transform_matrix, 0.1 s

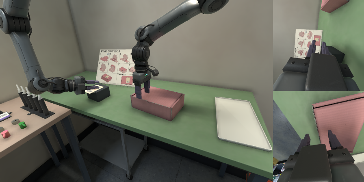R 255 23 116, 0 0 -100, 99 -15 0, 64. L 220 319 137, 86 -44 -25, -26 4 -97, 22. Base. Camera -307 -278 445, 77 47 -44, 49 -87 -7
right matrix: 0.146 0.989 0.002 0.255 0.989 -0.146 0.004 0.023 0.004 0.001 -1.000 0.116; gripper: 0.064
left matrix: -0.433 -0.256 0.864 0.220 -0.898 0.043 -0.438 0.319 0.075 -0.966 -0.249 0.137; gripper: 0.022
base: 0.000 0.000 0.000

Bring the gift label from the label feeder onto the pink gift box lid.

right matrix: 0.147 0.989 -0.001 0.281 0.989 -0.147 0.003 0.001 0.003 -0.001 -1.000 0.137; gripper: 0.094
left matrix: -0.338 -0.241 0.910 0.196 -0.940 0.035 -0.340 0.355 0.050 -0.970 -0.238 0.132
